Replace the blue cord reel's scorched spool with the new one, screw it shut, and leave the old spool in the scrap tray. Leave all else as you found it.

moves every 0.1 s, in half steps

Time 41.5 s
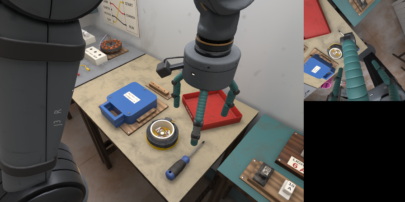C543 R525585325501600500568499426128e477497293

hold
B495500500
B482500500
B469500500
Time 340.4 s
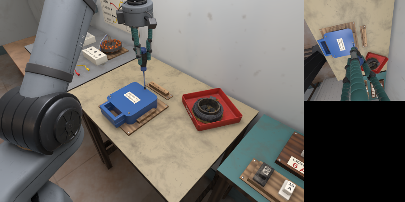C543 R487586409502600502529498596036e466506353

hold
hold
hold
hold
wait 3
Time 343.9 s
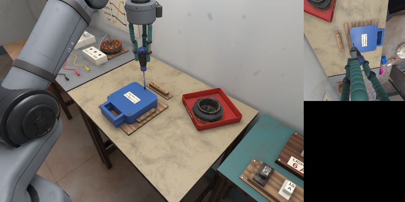C543 R488586412498600499480498402036e463515361

hold
hold
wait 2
R503504500500522500500
R503506500500546500500
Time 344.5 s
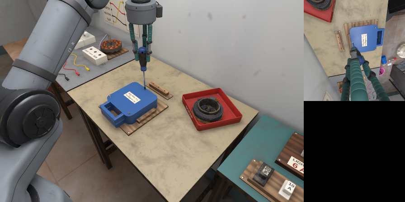C543 R488586412498600499474498403036e463515361

R503506500499556498500
R503506500499554498500
R501506502499534498500
hold
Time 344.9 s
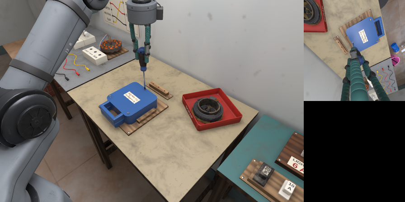C543 R488586412498600499444498417036e462515361

R502506503502506499500
hold
hold
R502506503500504500500
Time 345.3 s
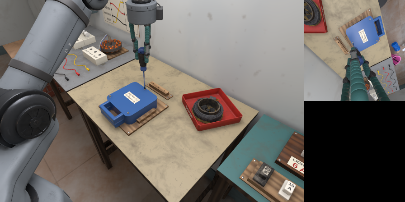C543 R488586412498600499444498417036e462515361

hold
hold
hold
hold
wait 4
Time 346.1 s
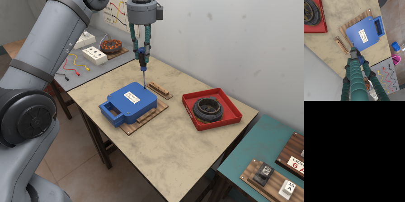C543 R488586412498600499443498418036e462516361

R501506502502502499500
R500504503502492499500
R501500504500484500500
R501490504500486500500
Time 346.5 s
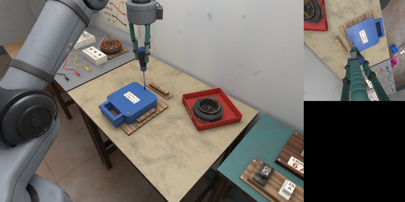C543 R488586412498600499450498414036e462515361

R501478502500490500500
R497464500503464500500
R492456499503430500500
R481466494503408500500
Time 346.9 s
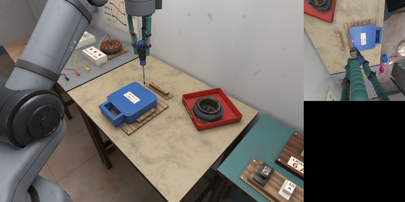C543 R487578412499600500484499401036e463513360

R469482491503398500500
R458492486503394500500
R454496484503392500500
R455498483503392500500
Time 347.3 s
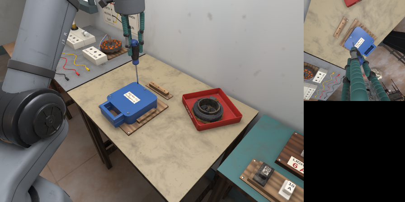C543 R478577409499600501560501420036e458505355

R455500483501392502500
R455500483500394500500
R457500482502394499500
R457500482502392499500
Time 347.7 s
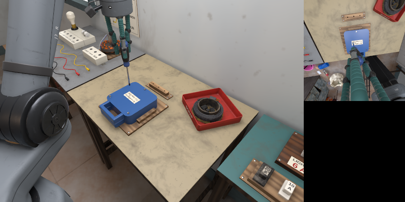C543 R468577405500600501599500488036e453498349

R459498481500392500500
R458498483500392500500
R459500485500394500500
R462500485502394499500
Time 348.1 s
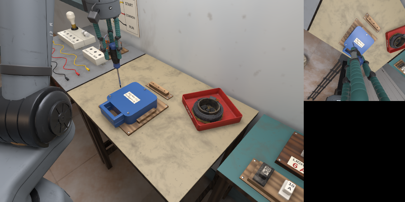C543 R460577402500600502577499564036e450494345

R462500485502392499500
R461500487499392498500
R462498488499394498500
R466500490499406498500
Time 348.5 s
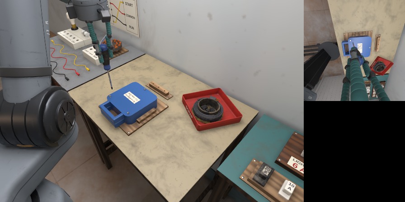C543 R451577399501600502508498600036e447492341

R471500491500424500500
R485500493500458500500
R496498498500486500500
hold
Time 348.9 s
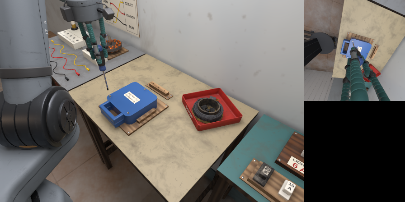C543 R449577398501600502481498598036e446491340

hold
hold
R500500500
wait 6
R500502500
R502512499
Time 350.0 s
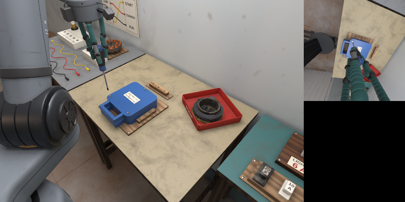C543 R449577398501600502481498598036e446492340

R503522500
R503526500
R500524500
R499518498
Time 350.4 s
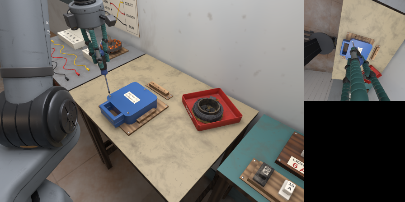C543 R449582398501600502481498598036e447492341

R499510498
R500506500
R501508502
R500508500
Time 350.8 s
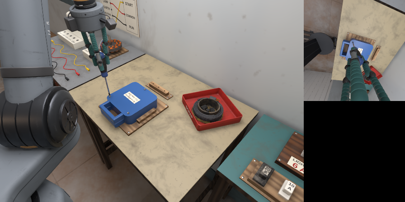C543 R449584398501600502481498598036e447493342

R499508498
hold
R500504500
hold
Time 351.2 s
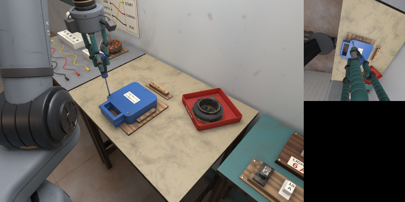C543 R449585398501600502481498598036e447493342

hold
hold
hold
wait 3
R498506501500544500500
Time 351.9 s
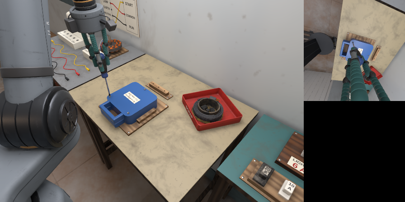C543 R449585398501600502481498598036e447493342

R497506502500588500500
R495506504500604500500
R494506505500608500500
R495506506500608500500
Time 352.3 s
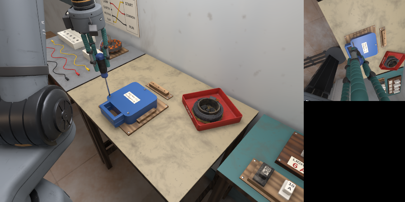C543 R448585398502600501550498587036e444493343

R496506508500608500500
R498506507500608500500
R498506507500606500500
R500506507500606500500e483502510
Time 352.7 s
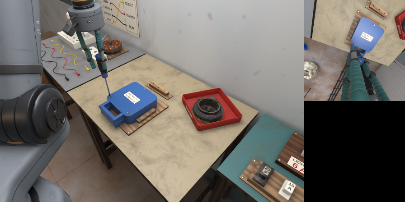C543 R447585400502600499597498525036e442493345

R500506507500606500500
R500506507502608499500
R500506507502606499500
R505506506500608500500
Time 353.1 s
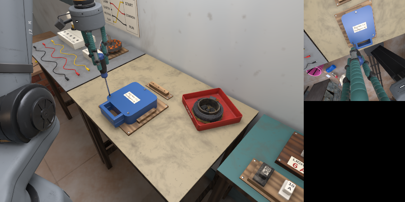C543 R447585401501600498586498448036e439494347

R506506508500608500500
R505506506500608500500
R505506504502608499500
R507506502502606499500
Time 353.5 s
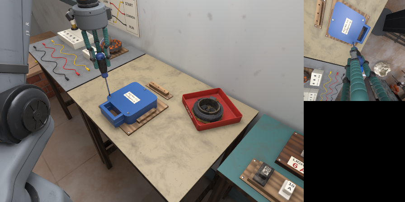C543 R448585402499600498523498403036e438495348

R507506502500608500500
R506506501500608500500
R504506499500606497500
R503506498500606497500
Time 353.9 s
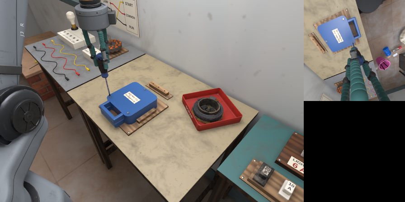C543 R450585401498600499446498416036e437495348

R504506499500606500500
R503506498500606500500
R502504499500600500500
R500498500502556499500
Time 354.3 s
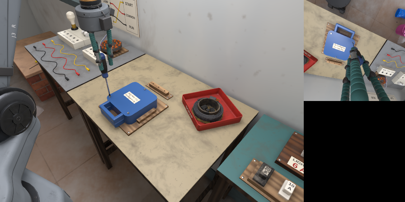C543 R451585400498600501403498477036e435495347

R500490503502502499500
R499488506501446502500
R499494506501406502500
R498498504501390502500
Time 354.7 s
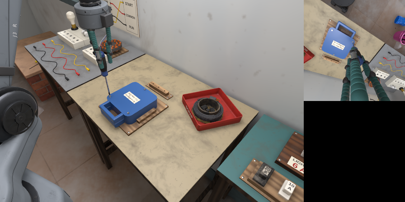C543 R450583401498600500414499449036e436495347

R494500505501388502500
R492500503501386502500
R494500502500384500500
R494500502501386502500
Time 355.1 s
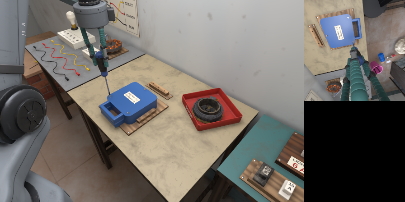C543 R449583402499600499483498402036e438495348

R493500500501386502500
R493500498501388502500
R495500496501386502500
R496500495501386502500
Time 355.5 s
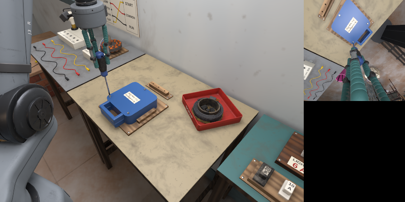C543 R447584402500600499563499422036e439494347

R496500495500386500500
R497498492500388500500
R497500492500386500500
R500500493501386502500
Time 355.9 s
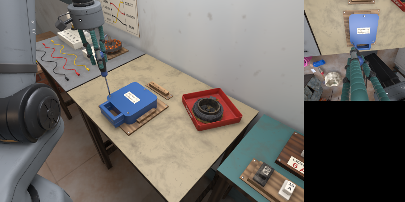C543 R447584400502600500600498496036e440493345

R502500493498386501500
R504498495500388500500
R504500495500386500500
R505500494501386502500
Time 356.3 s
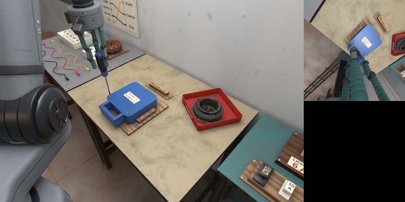C543 R447584399502600501568498573036e443492343

R506500495500386503500
R506500498500386500500
R507502500500394500500
R504504499500432500500
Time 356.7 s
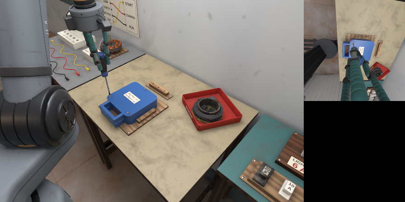C543 R449584398501600502492498600036e446492342

R502506499
R499508498
R498508501
hold
